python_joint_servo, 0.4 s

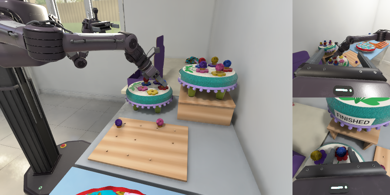R joints 78 36 -84 79 -47 -31 -68, 718 -152 145, 68 7 -73, 9 -100 0, 42. L joints 15 25 18 140 -74 -4 -113, 445 92 402, 56 -83 -7, -83 -55 -12, 110. Torso joints 705. Base. Camera 564 -860 414, 8 89 -44, 99 -10 -2
right.servo_j([1.365, 0.622, -1.474, 1.372, -0.814, -0.548, -1.182])
right.gripper.move(0.042)
left.servo_j([0.253, 0.444, 0.319, 2.437, -1.287, -0.071, -1.978])
left.gripper.move(0.110)
torso.move(0.705)
base.move(0.000, 0.000, 0.000)

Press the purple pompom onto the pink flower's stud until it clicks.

right.servo_j([1.384, 0.681, -1.445, 1.470, -0.885, -0.563, -1.133])
left.servo_j([0.254, 0.443, 0.319, 2.439, -1.287, -0.071, -1.976])
